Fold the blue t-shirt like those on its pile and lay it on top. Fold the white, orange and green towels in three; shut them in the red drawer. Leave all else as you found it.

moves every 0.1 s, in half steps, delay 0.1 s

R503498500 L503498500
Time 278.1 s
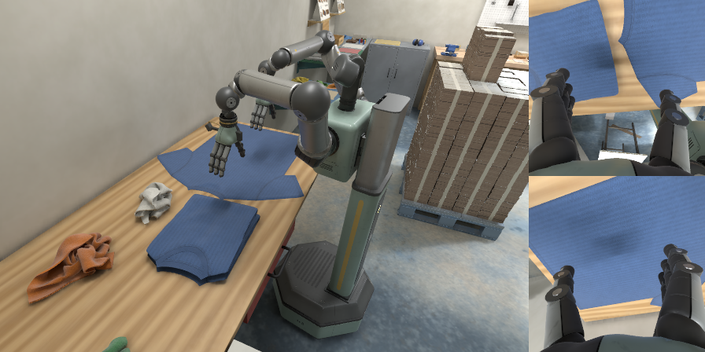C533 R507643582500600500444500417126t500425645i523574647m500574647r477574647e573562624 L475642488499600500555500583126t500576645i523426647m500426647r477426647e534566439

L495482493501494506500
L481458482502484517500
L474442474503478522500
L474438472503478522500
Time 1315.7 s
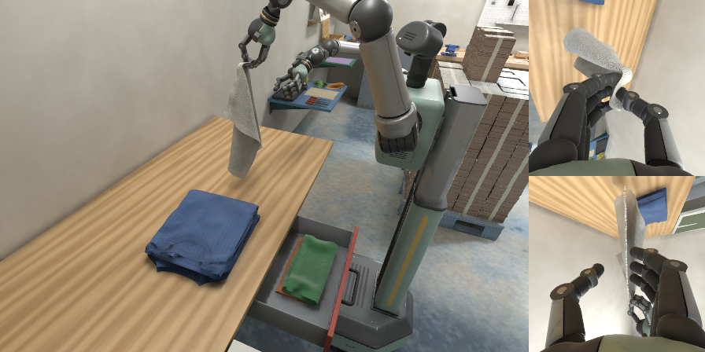C533 R523602574434547441567499425038t500472645i523527647m500527647r477527647e638577653 L489563527457588518415453524002t500507643i523493645m500487647r477495644e568521458

L502498497493512502500
L502498497492516504500
L502498497492518504500
L502498497492518504500
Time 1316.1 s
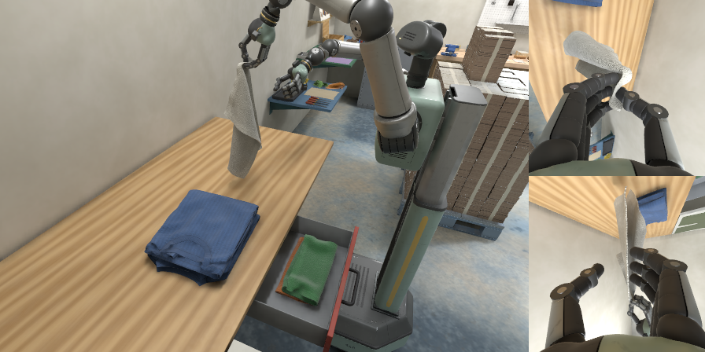C533 R523602574434547441567499425038t500472645i523527647m500527647r477527647e638577653 L489563527457588518418453533002t500507643i523493645m500487647r477495644e568521458

L502498497492520504500e487506500
L502500497492522504500
L500500497489522504500
L501498498488524506500
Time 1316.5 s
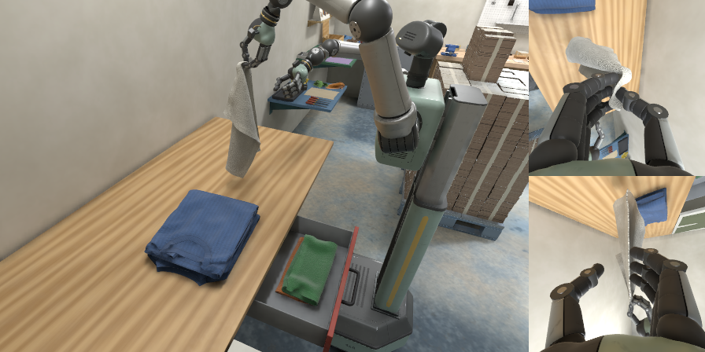C533 R523602574434547441567499425038t500472645i523527647m500527647r477527647e638577653 L489563526457588519425454548002t500507643i523493645m500487647r477495644e567521457

L504496498488524506500
L505498497488526506500e495502503
L502498497488528506500
L500500497488528506500
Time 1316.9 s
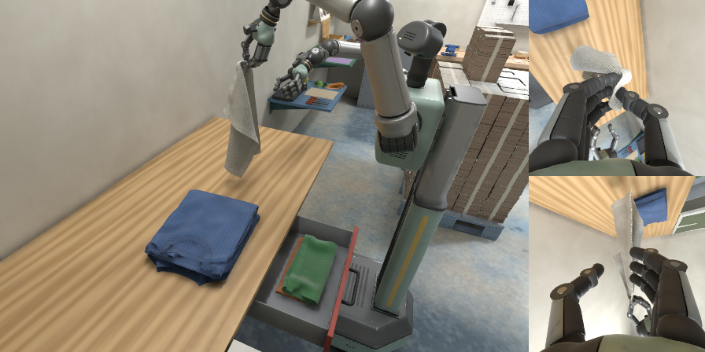C533 R523602574434547441567499425038t500472645i523527647m500527647r477527647e638577653 L489563527457588518438456565002t500507643i523493645m500487647r477495644e568521458

L501498496487528507500
L504498498485530506500e498502506
L504498498485530506500
L501500498485530506500e489506504
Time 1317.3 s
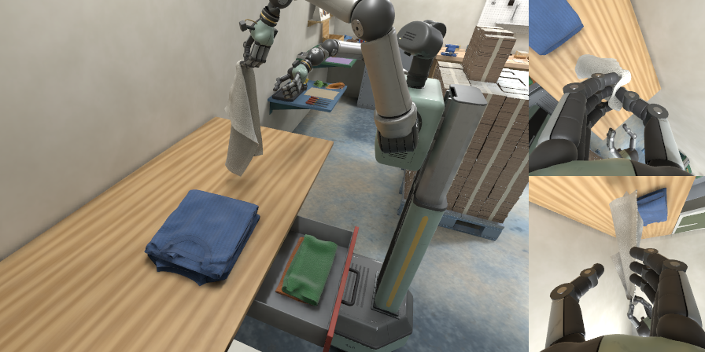C533 R523602574434547441567499425038t500472645i523527647m500527647r477527647e638578653 L489563526457588518456462581002t500506643i523493645m500487647r477495644e569521458

L502498497485530506500
L502498497485530506500
L502498497488528506500
L502498497488530506500e493502502
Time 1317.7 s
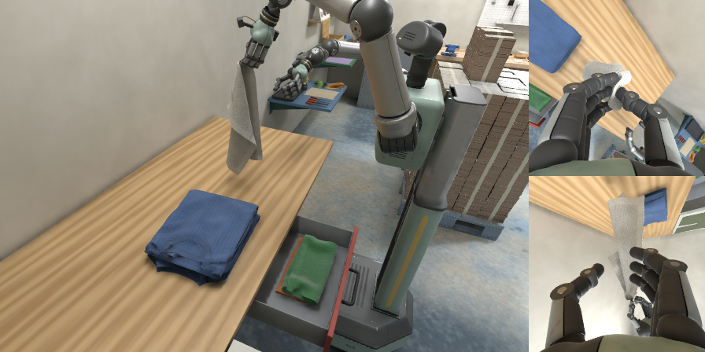C533 R523602574434547441567499425038t500472645i523527647m500527647r477527647e638577653 L489563527457588518478471593002t500506643i523493645m500487647r477495644e568521458

R502498497 L502498497487530507500e488506503
L501500498487528507500
L500498497488526506500
L502498497486526504500
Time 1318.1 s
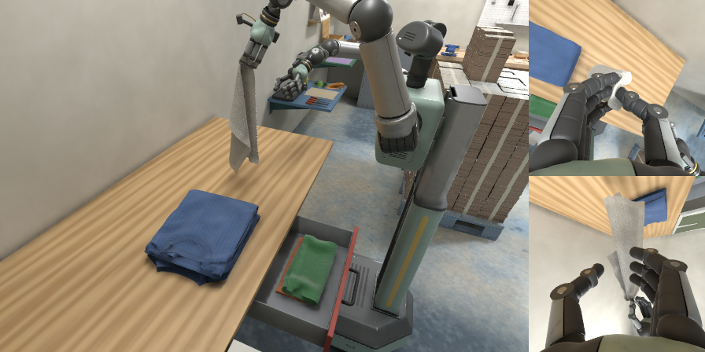C533 R523602574434547441567499425038t500472645i523527647m500527647r477527647e638578653 L489563527457588518501480598002t500506643i523493645m500487648r477495644e568521457

L505498497488526506500e496500505
L504498498488526506500m500511496e489504501
L501498496489524504500
L500498497489522504500
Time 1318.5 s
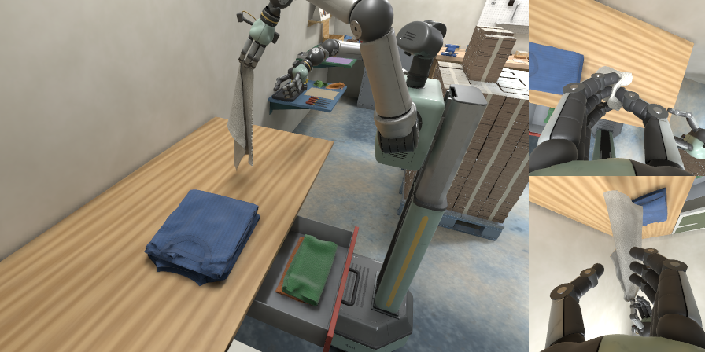C533 R523602574434547441567499425038t500472645i523527647m500527647r477527647e638577653 L489563527457588518521490597002t500506643i523493645m500487648r477495644e568521457

L501498498491520505500
L504498498492518504500
L504498495492516504500
L502498497493514502500
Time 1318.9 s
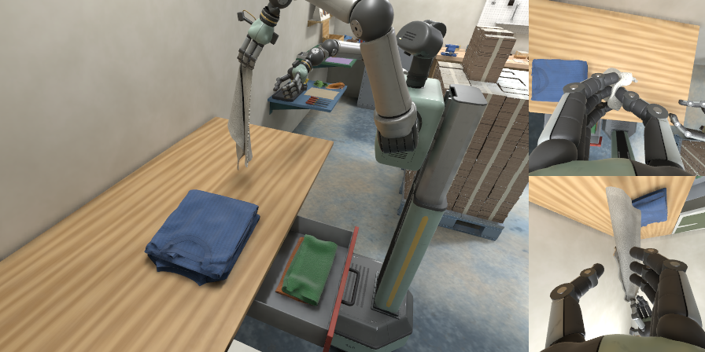C533 R523602574434547441567499425038t500472645i523527647m500527647r477527647e638577653 L489563527457588518536499593002t500506643i523493645m500487648r477495644e569521458

L501500498495514503500e490506503
L501500498
hold
L502498497500500500500
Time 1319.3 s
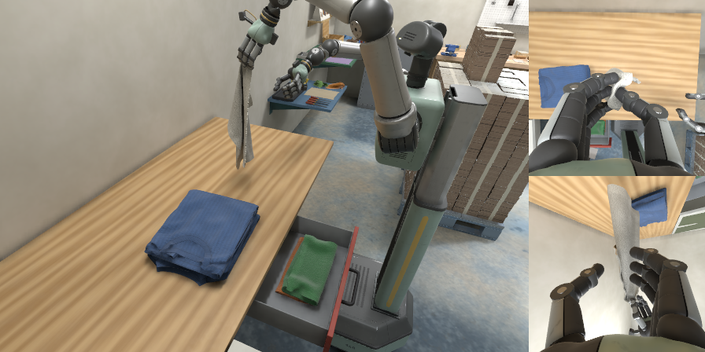C533 R523602574434547441567499425038t500472645i523527647m500527647r477527647e638578653 L489563527457588518545503589002t500506643i523493645m500487648r477495644e568521457

hold
hold
L502498497
hold
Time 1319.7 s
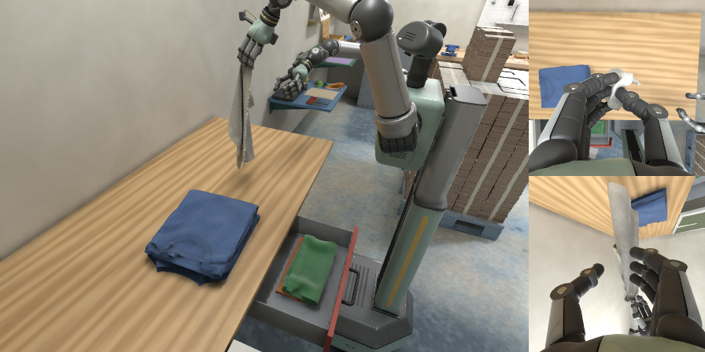C533 R523602574434547441567499425038t500472645i523527647m500527647r477527647e638578653 L489563527457588518545503589002t500506643i523493645m500487648r477495644e568521457

hold
hold
hold
hold
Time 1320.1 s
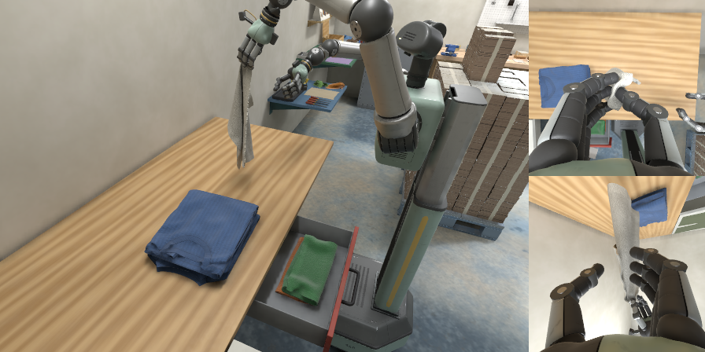C533 R523602574434547441567499425038t500472645i523527647m500527647r477527647e638578653 L489563527457588518545503589002t500506643i523493645m500487648r477495644e568521457

hold
hold
hold
hold
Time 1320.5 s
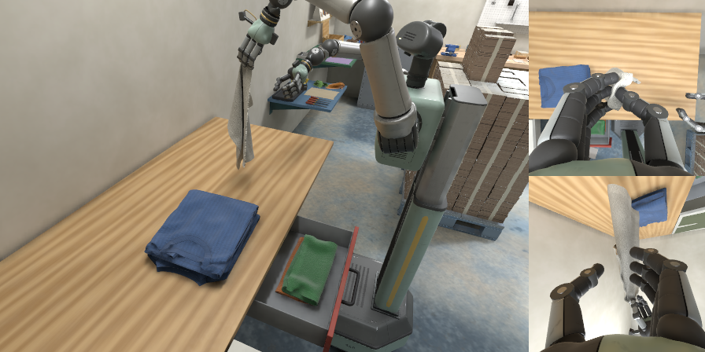C533 R523602574434547441567499425038t500472645i523527647m500527647r477527647e638578653 L489563527457588518545503589002t500506643i523493645m500487648r477495644e568521457

hold
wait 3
R485496480499502504500
R468492464497504507500e462488487
R461492456495504506500e454490487
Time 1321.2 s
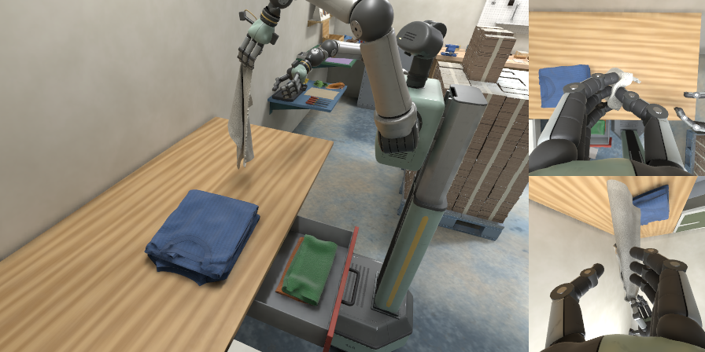C533 R521602571433545441566500425038t500472645i523527647m500527647r477527647e636577652 L489563527457588518545503589002t500506643i523493645m500487648r477495644e568521457

R463490457495504506500
R463490457494504508500
R464490458494504508500
R464492458494506508500
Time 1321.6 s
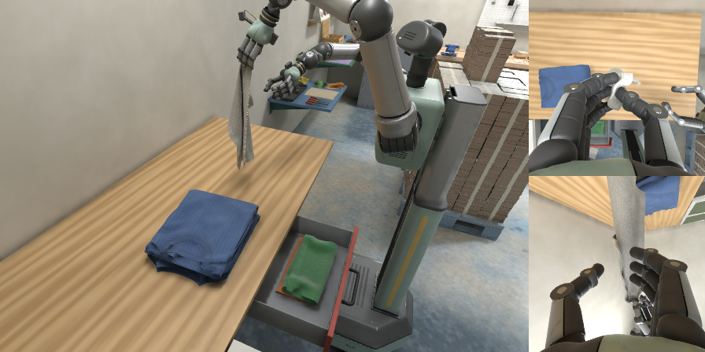C533 R511600562429539441564500423038t500472645i523527647m500527647r477527647e626576649 L489563527457588518544503589002t500506643i523493645m500487648r477495644e568521457

R463492460494506508500
R464490458494504508500
R466492463495504506500e459498478
R480494477 L502498497
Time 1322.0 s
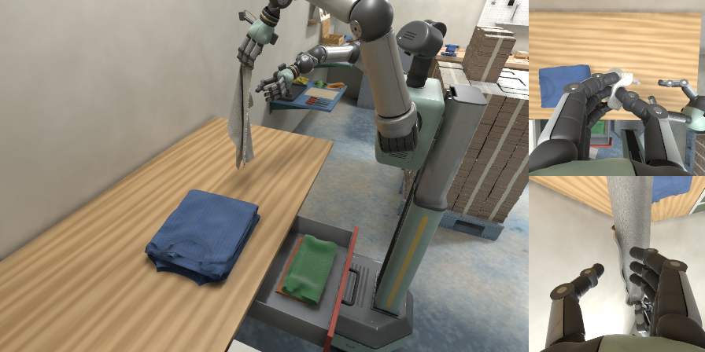C533 R503598553425532442561500421038t500472645i523527647m500527647r477527647e616577645 L489563527457588518545503589002t500506643i523493645m500487648r477495644e568521457

R495496491500502503500
hold
hold
hold
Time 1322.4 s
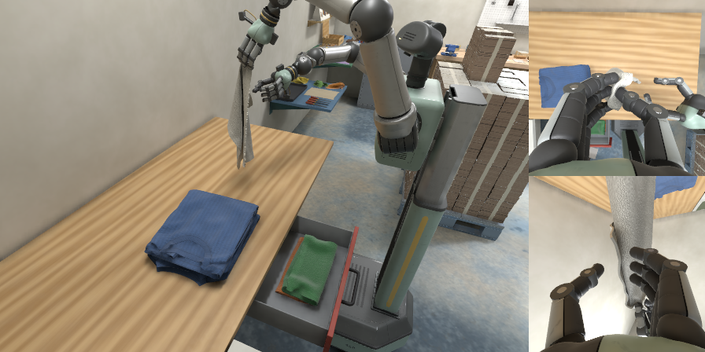C533 R501598551424531443560500420038t500472645i523527647m500527647r477527647e613576643 L489563526457588518545503589002t500506643i523493645m500487648r477495644e568521457

hold
R502498501
hold
hold
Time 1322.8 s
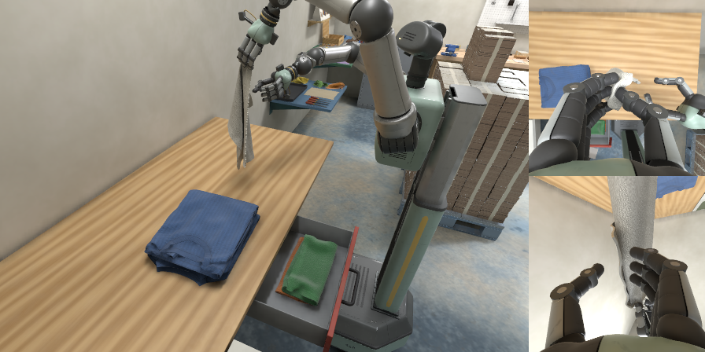C533 R501598552424531443560500420038t500472645i523527647m500527647r477527647e613576643 L489563526457588518545503589002t500506643i523493645m500487648r477495644e568521457

hold
hold
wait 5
R493504489
R483510479t500501500i500499500m500499500
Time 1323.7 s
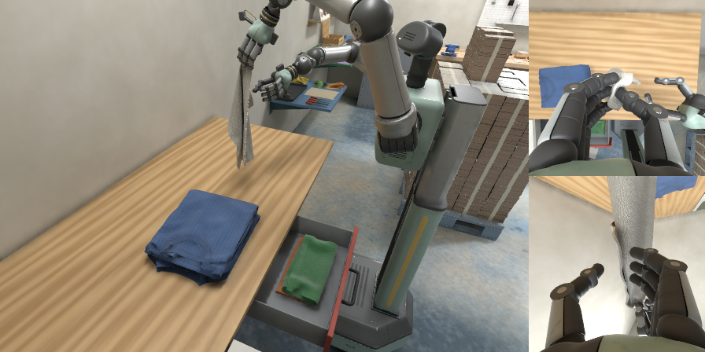C533 R501598552424531443560500420038t500472645i523527647m500527647r477527647e613576643 L489563526457588518545503589002t500506643i523493645m500487648r477495644e568521457

R477512474
R477512474r500499500
R479512475t500502500i500498500m500498500r500498500
R480510477t500501500i500499500m500499500r500499500
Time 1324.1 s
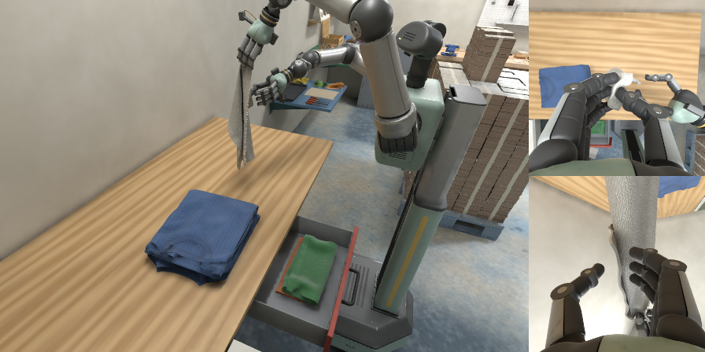C533 R495601546424531443560500420036t500472644i523526647m500526647r477526647e607577640 L489563526457588518545503589002t500506643i523493645m500487648r477495644e568521457

R480510477t500502500i500498500m500498500r500499500
R481510479t500500501i500501500m500501500
R490506487i500501500m500501500
R499500494t500499500i500501500m500501500
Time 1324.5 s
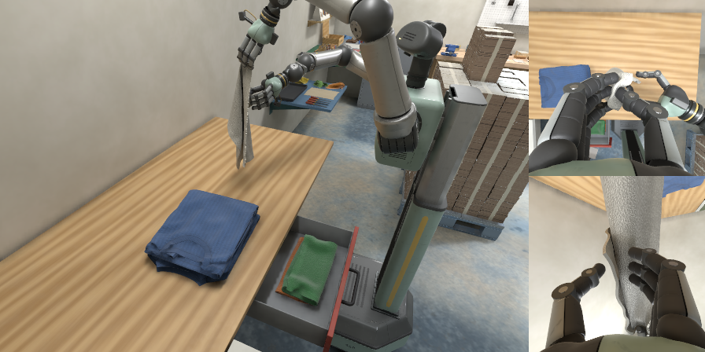C533 R491604542424531443560500420034t500473645i523525647m500525647r477525647e601579636 L489563526457588518545503589002t500506643i523493645m500487648r477495644e568521457

hold
hold
hold
hold
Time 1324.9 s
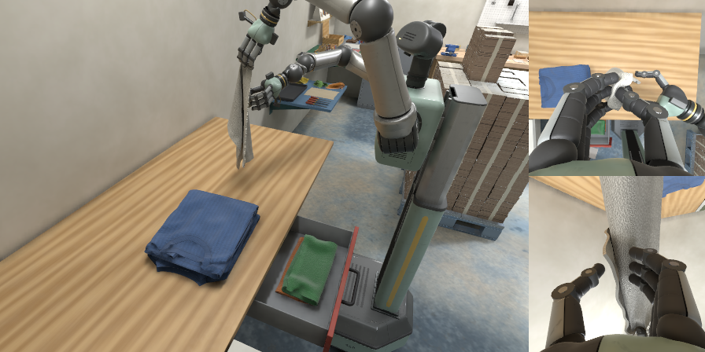C533 R491604542424531443560500420036t500473645i523526647m500526647r477525647e601579636 L489563526457588518545503589002t500506643i523493645m500487648r477495644e568521457

R503496500
hold
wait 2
Rt500503500i500497500m500497500r500498500
Ri500498500m500498500
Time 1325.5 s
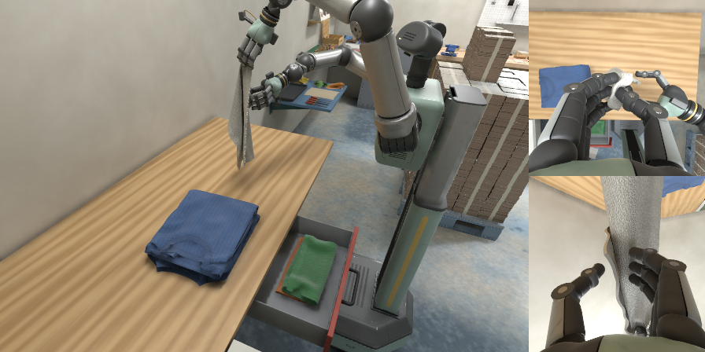C533 R491603542424531443560500420034t500473645i523525647m500525647r477524647e601579636 L489563526457588518545503589002t500506643i523493645m500487648r477495644e568521457

Rt500501500i500499500r500499500
Rt500501500i500499500m500499500r500499500
Rt500505499i500497499m500497499r500497499
Rt500503500i500497500m500497500r500497500
Ri500499500m500498500r500499500
Rt500506498i500496499m500496499r500497499
Rt500499500i500501500m500501500r500501500
Rt500504499i500498500m500498500r500498500
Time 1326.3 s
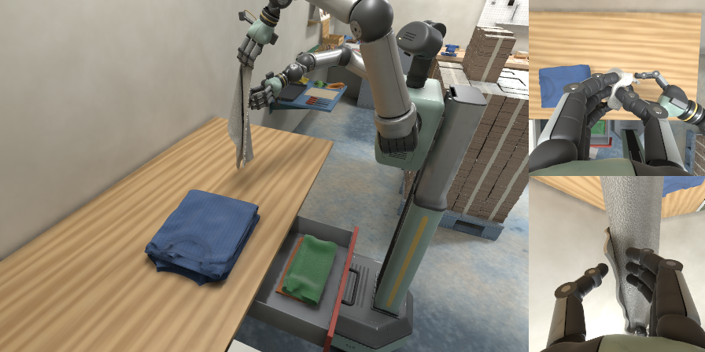C533 R491603542424531443560500420023t500479644i523521646m500520646r477521646e601579636 L489563526457588518545503589002t500506643i523493645m500487648r477495644e568521457

Rt500498501i500500501m500500501r500500501
Rt500499501m500501500
Rt500502500i500498500m500498500r500498500
Rt500500501i500499500m500499500r500499500
Rt500501500i500499500m500499500
Rt500505498i500496499m500497499r500496499
Rt500502500i500497500m500497500r500497500
Rt500501500i500499500m500499500r500499500
Rt500504500i500498500m500498500r500498500
Rt500501501m500499500r500498500
Rt500502500
Rt500506498i500496499m500496499r500496499
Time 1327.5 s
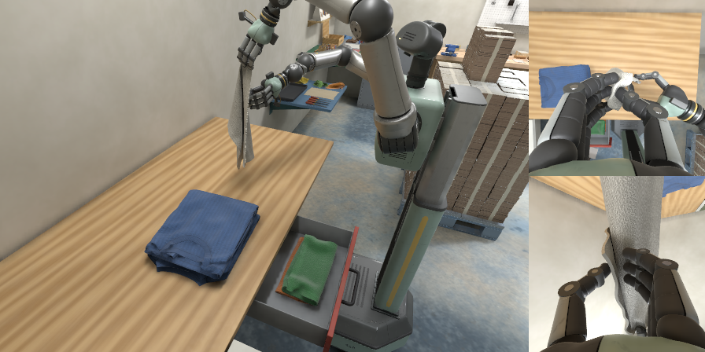C533 R491603542424531443560500420016t500483644i523516646m500517646r477516646e601579636 L489563526457588518545503589002t500506643i523493645m500487648r477495644e568521457

Rt500501500i500498500m500498500r500498500
Ri500501500m500501500r500500501
Rt500503500i500499500m500499500r500499500
Rt500500501i500499501m500499501r500499500
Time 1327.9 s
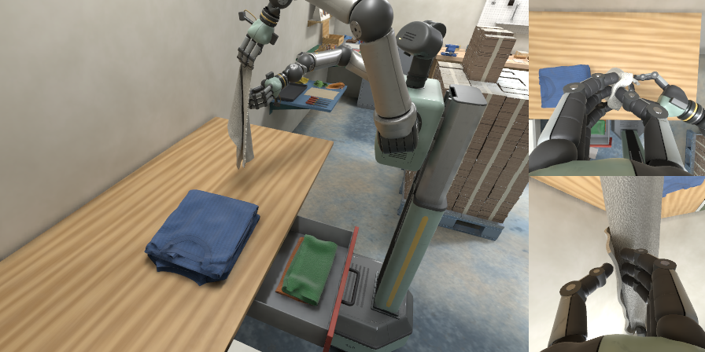C533 R491603542424531443560500420011t500486644i523514646m500515646r477514646e601579636 L489563526457588518545503589002t500506643i523493645m500487648r477495644e568521457

Rt500501500i500499500m500499500r500498499
Rt500506498i500496499m500497499r500496499
Rt500501501i500498500m500498500r500498500
Rt500499500i500500501m500500501r500501500
Rt500502499i500498500m500498500r500499500
Rt500508496i500495498m500495498r500496498
Rt500511495i500493497m500493497r500494498
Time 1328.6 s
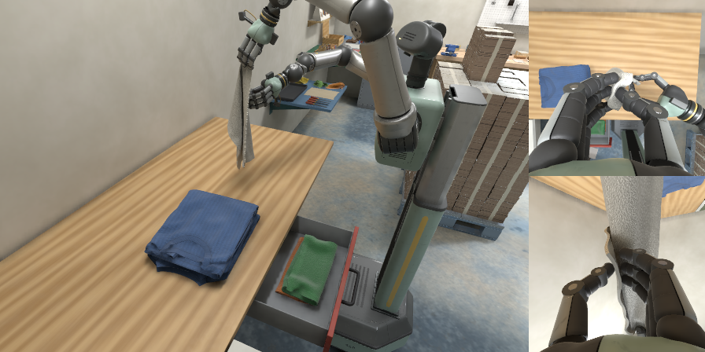C533 R491603542424531443560500420008t500488644i523512647m500513647r477512646e601579636 L489563526457588518545503589002t500506643i523493645m500487648r477495644e568521457

Ri500495498m500495498
Rt500507497
Rt500507497
hold
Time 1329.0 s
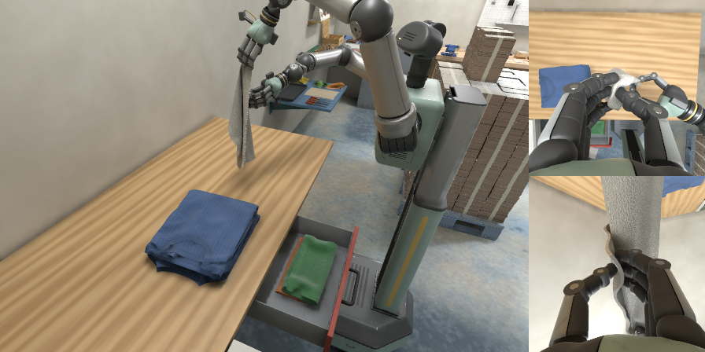C533 R491603542424531443560500420002t500492642i523506644m500512646r477507644e601579636 L489563526457588518545503589002t500506643i523493645m500487648r477495644e568521457

hold
hold
hold
hold
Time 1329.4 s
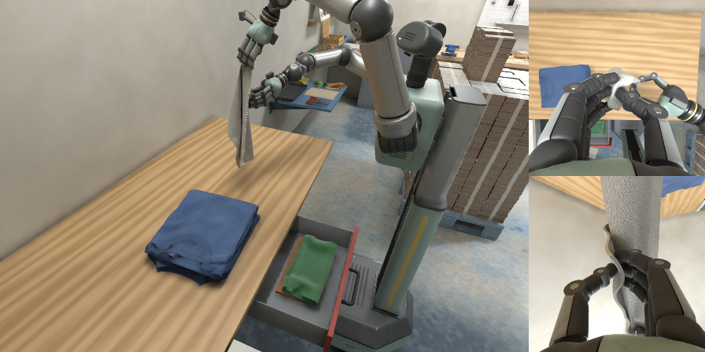C533 R491603542424531443560500420002t500492642i523506644m500512646r477507644e601579636 L489563526457588518545503589002t500506643i523493645m500487648r477495644e568521457

hold
hold
hold
hold
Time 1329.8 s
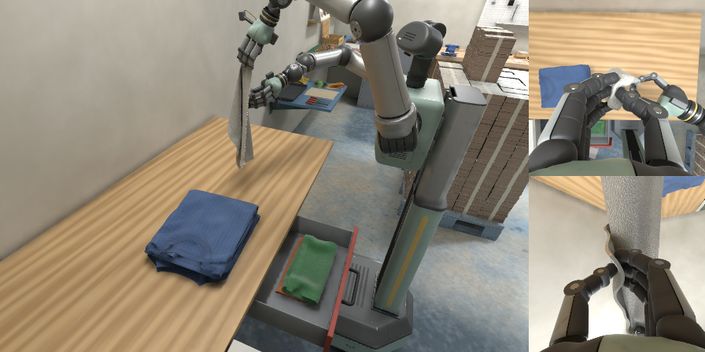C533 R491603542424531443560500420002t500492642i523506644m500512646r477507644e601579636 L489563526457588518545503589002t500506643i523493645m500487648r477495644e568521457

hold
hold
hold
hold
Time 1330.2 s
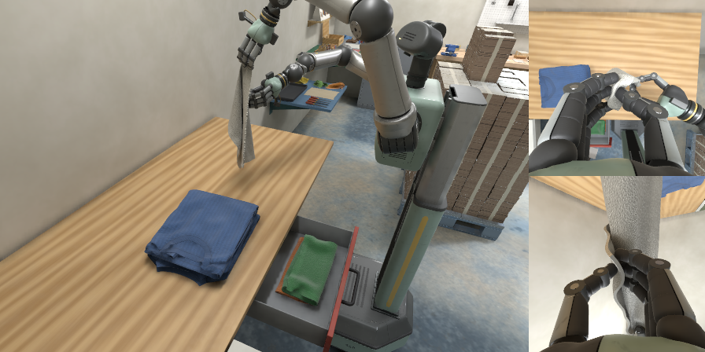C533 R491603542424531443560500420002t500492642i523506644m500512646r477507644e601579636 L489563526457588518545503589002t500506643i523493645m500487648r477495644e568521457

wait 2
R514492508508498496500e508476499 L512498497497508500500
R526484518516498492500 L522498495493514502500
R531478522521498493500 L526498493493516502500
R532480518522496492500t500507497 L525500494492516501500
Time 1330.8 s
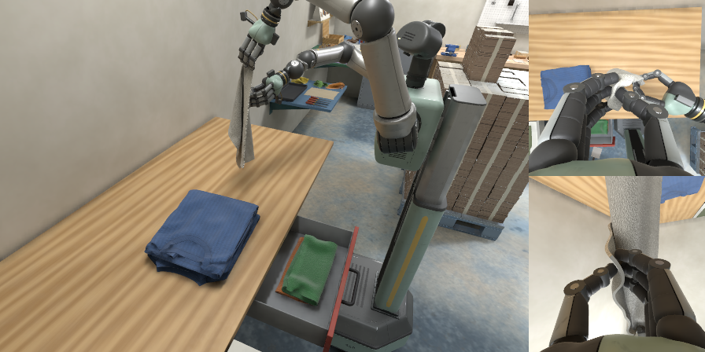C533 R493602544425537444561503421002t500492642i523506644m500512646r477507644e603574636 L491563526457589518549506587002t500506643i523493645m500487648r477495644e569520456

R529482518520496491500 L524500496492516501500
R528482520520498491500 L521502496493516499500
R528482520522496492500 L521502496493516499500
R529482518522496492500m500494498r500498500 L522502497493516502500e496502492
